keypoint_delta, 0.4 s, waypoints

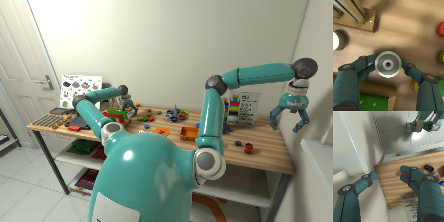R 446 432 589, 0 100 0, -89 0 45, 52, tips 0 -35 146, 12 34 147, -12 34 147. L -320 685 1204, 4 97 25, 99 0 -15, 51, tips 0 35 146, 12 -33 147, -12 -34 147. Base. Camera 708, -3 49 87, 100 6 0

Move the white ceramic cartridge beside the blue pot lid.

R500500500504500498496500502t500500500i500500500m500500500 L499501500483500501518500497t500482495i500512497m500512497 B500500500
